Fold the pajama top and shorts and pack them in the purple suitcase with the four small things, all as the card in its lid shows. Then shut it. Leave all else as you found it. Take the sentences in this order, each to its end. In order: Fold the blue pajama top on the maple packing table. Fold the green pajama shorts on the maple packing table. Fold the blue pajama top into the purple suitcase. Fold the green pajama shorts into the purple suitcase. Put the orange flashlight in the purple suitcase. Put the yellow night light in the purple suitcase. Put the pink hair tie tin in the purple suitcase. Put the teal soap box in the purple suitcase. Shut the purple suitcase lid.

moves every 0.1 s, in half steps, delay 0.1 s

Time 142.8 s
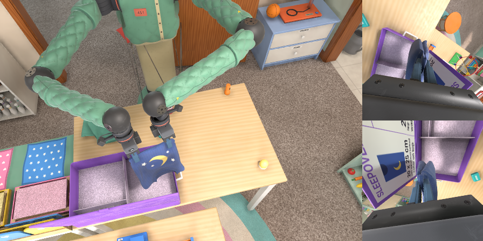C559 R444727344513596474458529586008e337699433 L475727358513596474542471414008e560674461

R465502472496518500500 L475504453496518498500
R468504477496516500500 L474506457496516498500
R470508477496514498500 L478508460494514499500
R474510477496512498500 L482508462494512499500
R480510480496512500500 L485510466496512500500e451518483
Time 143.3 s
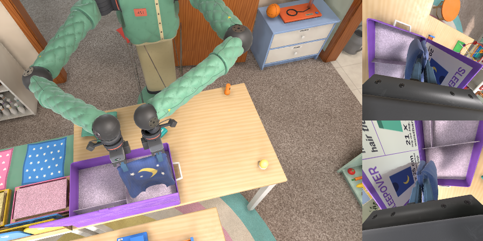C559 R434729336510595469472532590008e334700434 L467729345510595469528468409008e548677456

R483510484496512500500 L489510473496510500500
R491504493 L495504485496506500500
hold
R502494502 L504496502
hold
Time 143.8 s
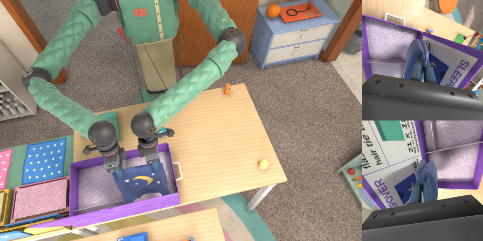C559 R430732332508594467479534592008e333702435 L464732338508594467522466409008e543678454

hold
hold
R502496502 L504496502
R504494502 L506496505
L506496505
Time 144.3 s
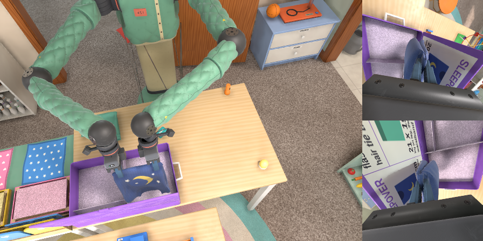C559 R430732331508594467479534591008e333702435 L464732338508594466522466409008e543678454

hold
hold
R502496502
hold
hold
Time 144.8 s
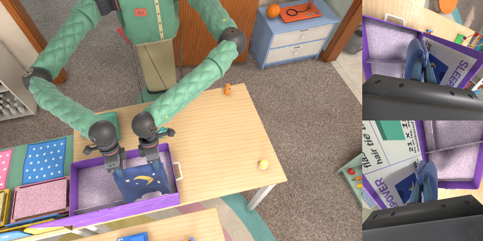C559 R430732331508594467479534591008e333701435 L464732338508594466522466409008e543678454

R502496504
hold
hold
hold
hold
